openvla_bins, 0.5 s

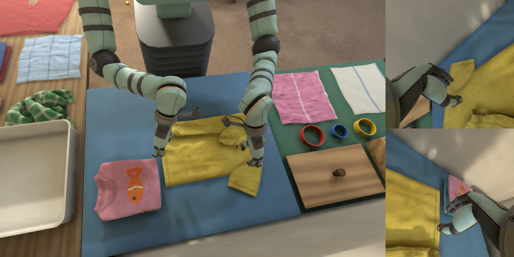R -92 58 636, -6 37 93, -39 85 -36, 37, tips 13 15 105, 17 64 105, 3 64 105. L 182 90 646, -6 37 93, -37 -87 32, 37, tips 13 -14 104, 18 -64 106, 3 -64 105. Base. Camera 681, 6 -38 -92

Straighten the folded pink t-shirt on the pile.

131 128 118 124 131 133 117 128 128 128 128 128 128 128 128 128 129 128 120 125 130 127 117 128 128 128 128 128 128 128 128 128 128 128 128
